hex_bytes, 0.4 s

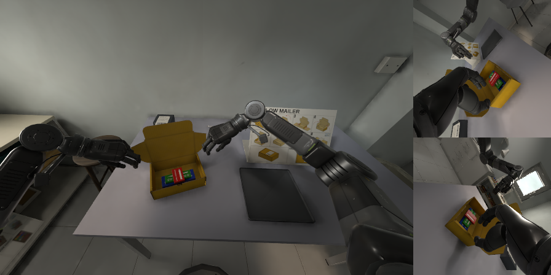R 37 413 405, -29 95 14, -88 -20 -43, 33, tips 15 24 124, 23 72 125, 6 72 125, -10 40 65, -21 39 58. L -275 406 318, 15 94 31, -98 18 -5, 33, tips 15 -23 124, 24 -71 125, 6 -72 125, -10 -40 65, -22 -39 59. Base. Head -15 36. Camera 594, 1 65 76, 100 -2 0

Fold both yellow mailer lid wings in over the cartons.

68B7D379E7B872B49E95F8008008007FE7F280080D8038008008008007FF7F380866B82D7A982B705B5A9698008008008007F37FE800800800800800800800800800800800800800800
